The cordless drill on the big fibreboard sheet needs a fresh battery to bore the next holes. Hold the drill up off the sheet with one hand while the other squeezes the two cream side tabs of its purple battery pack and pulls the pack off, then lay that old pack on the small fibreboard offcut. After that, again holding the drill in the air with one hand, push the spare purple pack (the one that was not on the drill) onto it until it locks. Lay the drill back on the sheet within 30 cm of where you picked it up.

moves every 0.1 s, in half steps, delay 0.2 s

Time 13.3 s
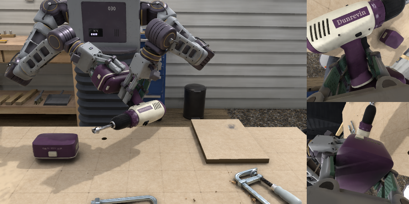C521 R468569478580554472456583534079e355584553 L486583470459591510433478429046e552561550

R471466531
R467462532
R470470522
R479474519
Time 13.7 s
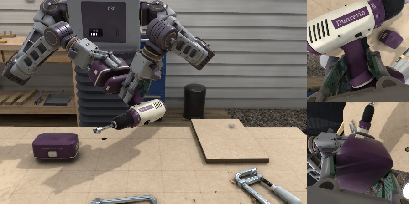C521 R464565482580554474455583534079e352584554 L488583469458590510434478428045e552561550

R483474517
R487480512
R491486508
R495490506
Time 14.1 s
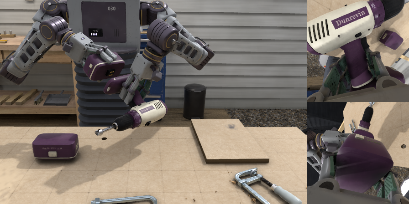C521 R460562485580554474455583533079e348583555 L487583469458590511434478428045e552561550

R496492505
hold
hold
R493490508 L507498501494498495500
R490486512 L517508499489498488500
